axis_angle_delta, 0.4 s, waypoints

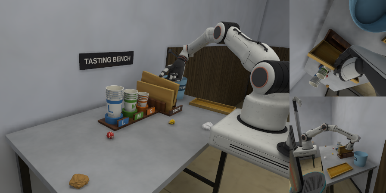R 676 -185 998, 1 99 -11, 7 -11 -99, 1, tips 21 57 176, 33 78 178, 9 80 176, -14 61 79, -31 59 72. Base. Camera -41 828 1271, 61 -73 -31, -75 -65 7

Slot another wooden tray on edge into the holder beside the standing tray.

position: -0.7 0.0 -2.5; rotation: -0.41 -0.21 -0.89 0.2; gripper: 0.0; thumb: 0.4 3.1 -1.3; index: -0.4 -1.9 -0.8; middle: -0.1 -1.4 -0.7; ring: 0.0 0.0 0.0; little: 0.1 -0.1 0.0
base: 0.0 0.0 0.0
